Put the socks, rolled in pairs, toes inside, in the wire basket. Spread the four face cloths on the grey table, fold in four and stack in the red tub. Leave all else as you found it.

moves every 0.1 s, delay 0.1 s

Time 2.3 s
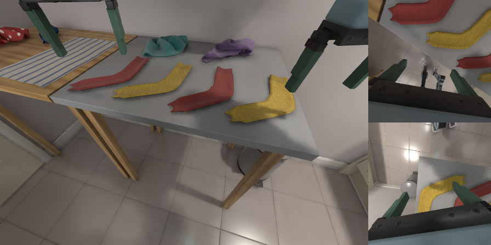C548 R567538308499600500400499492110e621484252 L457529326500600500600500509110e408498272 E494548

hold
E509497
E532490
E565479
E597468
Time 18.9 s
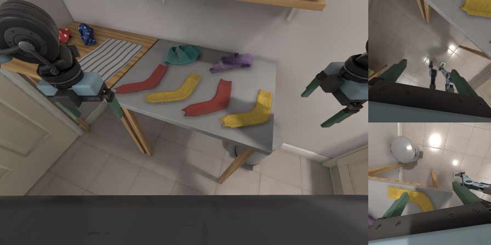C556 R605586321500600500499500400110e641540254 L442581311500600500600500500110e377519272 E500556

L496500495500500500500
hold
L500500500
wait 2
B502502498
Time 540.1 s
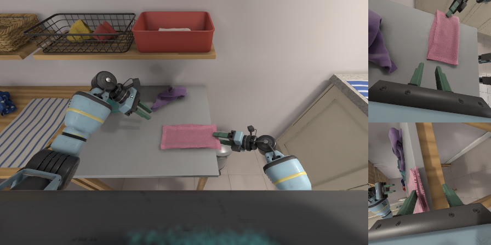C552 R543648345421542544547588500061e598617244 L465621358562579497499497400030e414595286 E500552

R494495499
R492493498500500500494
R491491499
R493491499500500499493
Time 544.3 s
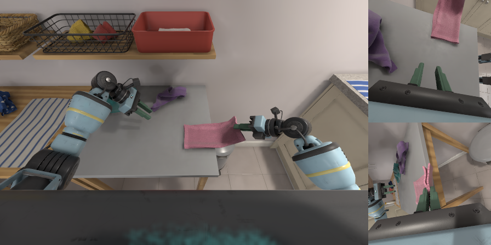C552 R561626344435562545569572500005e617605246 L465621358562579497499497400030e414595286 E500552

R508493500500500495500
hold
R501499500
hold
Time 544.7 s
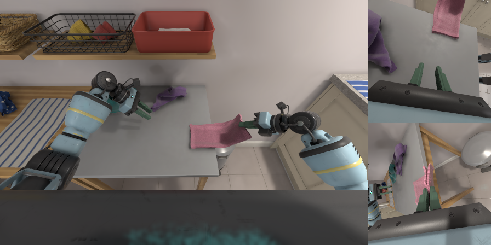C552 R565622344440566545574567499005e620602247 L465622358562579497499497400030e414595286 E500552

hold
R500498500500500498500
R499496500500500496500
R499493500500500494500
R499492500500500493500
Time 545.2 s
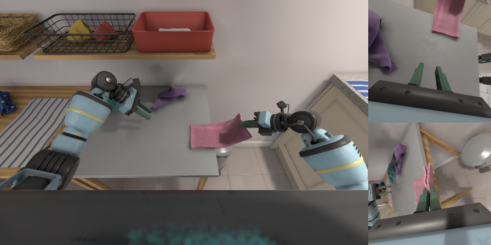C552 R565621344442568545576565499005e620602248 L465622358562579497499497400030e414595286 E500552

R499491500499499492500
R499492500499499492500
R497494500500500492500
R495494499500500492500
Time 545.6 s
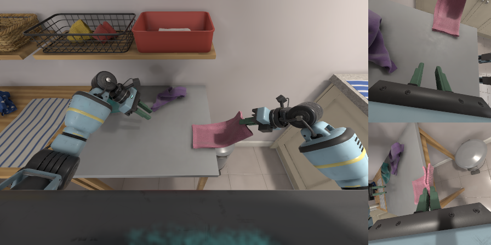C552 R564618344450575544583556500005e621599251 L465622358562579497499497400030e414595286 E500552

R492494499500500491500
R490494500500500491500
R488495500500500491500
R486495500500500490500
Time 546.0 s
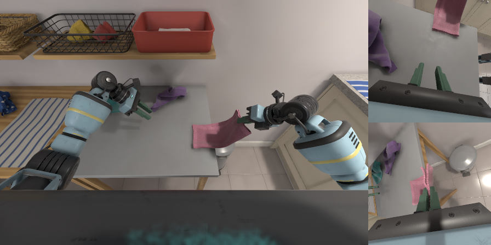C552 R561615344460580544589545499005e619598257 L465622358562579497499497400030e414595286 E500552

R485496500500500490500
R484496499500500490500
R483497499500500490500
R483498500500500490500
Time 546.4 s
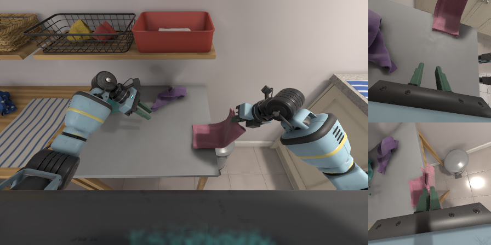C552 R555614343472586544595531499005e615597264 L465622358562579497499497400030e414595286 E500552

R484499500500500490500
R484499499500500491500
R484501499500500491500
R483504499500500490500e486495517
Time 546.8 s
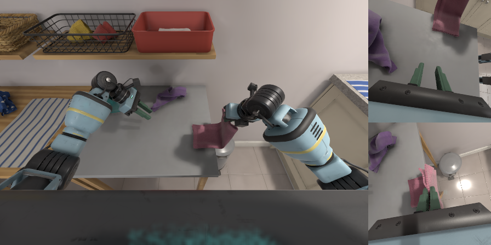C552 R547613343485589544599517499005e607597272 L465622358562579497499497400030e414595286 E500552

R482507499500500490500e488491519
R482508500500500490500e489489519
R482510499500499491500e488489518
R483510499500499491500e487489517
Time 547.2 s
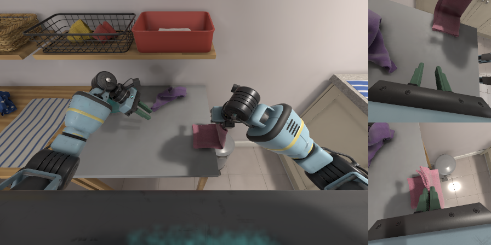C552 R540616343499590544600501499005e601594281 L465622357562579497499496400030e414595286 E500552

R483511499500500492500e485490516
R483511499500500493500e485490515
R484513499500500493500e485490514
R484514499500500494500e484491513
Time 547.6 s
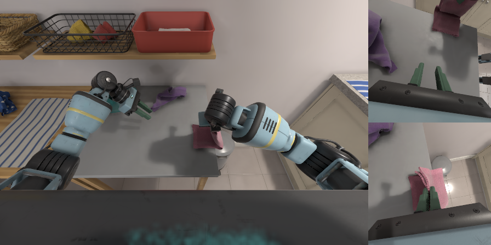C552 R532621343510589544599489500005e595589288 L465622358562579497499497400030e414595286 E500552

R484516499500500494500e483492513
R484518498500500494500e482493512
R485518499500500495500e482493510
R487515499500499496500e483492509
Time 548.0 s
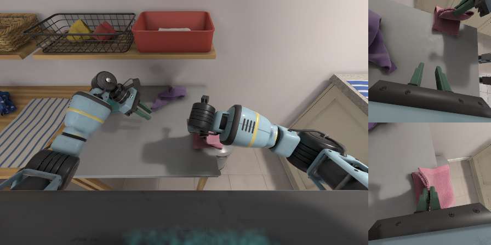C552 R525628342519588544598479499005e587585293 L465622357562579497499496400030e414595286 E500552

R490512499500499497500e487493507
R494509499500500498500e490496505
R497504500
R499501500
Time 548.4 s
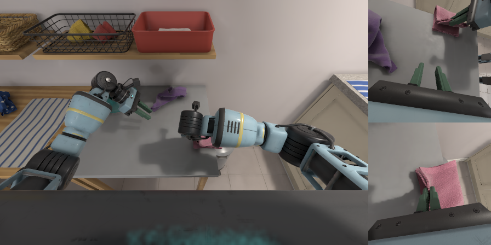C552 R521633342523587544597474499005e582583297 L465622357562579497499497400030e414595286 E500552

hold
hold
R500500500500500499500
R499500500
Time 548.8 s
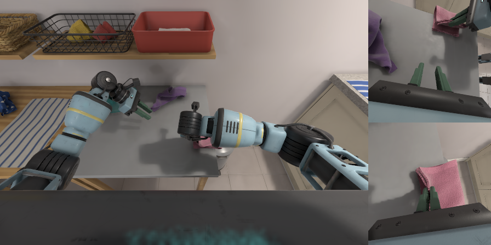C552 R521634342523587544597474499005e582583297 L465621357562579497499497400030e414595286 E500552

R498501500e498496502
R498502501e498494504
R497503501e497494504
R497503500e497495503
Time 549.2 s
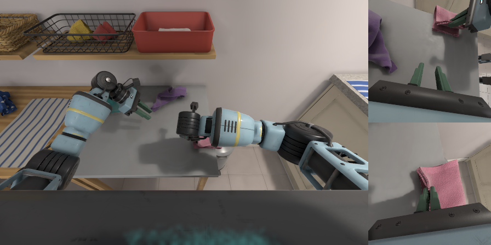C552 R520634343524587544597474499005e581581298 L465622357562579497499497400030e414595286 E500552

hold
hold
hold
hold
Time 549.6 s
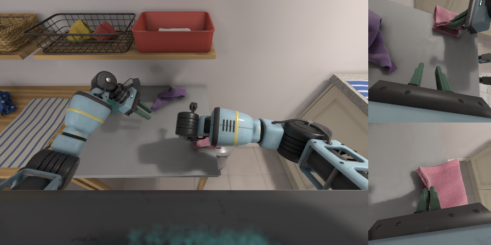C552 R519635343524587544597474499005e580580298 L465622358562579497499497400030e414595286 E500552

R500500500499500500510
R499500500499500500513e498494504
R497499501
R496499501500500500506
R496499500
